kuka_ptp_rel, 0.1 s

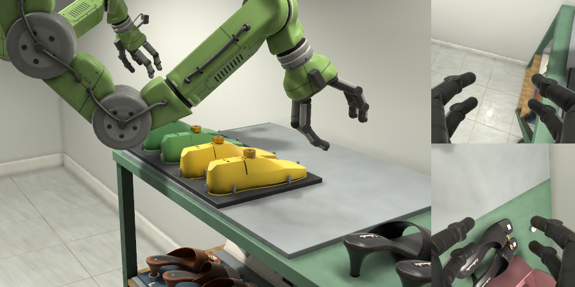R joints 22 17 13 100 139 121 135, 601 -407 202, 50 -20 -84, 80 -25 54, 70, tips 19 -43 146, 18 43 146, -18 42 146, -18 -42 147. L joints 22 -12 75 52 150 98 -128, 603 406 203, 50 21 -84, 26 -96 -8, 70, tips 19 43 147, 18 -43 147, -18 -42 147, -18 43 146. Torso joints 804. Base. Camera -124 -1114 474, 52 80 -29, 84 -54 0

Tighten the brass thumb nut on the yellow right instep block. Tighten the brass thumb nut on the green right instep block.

END
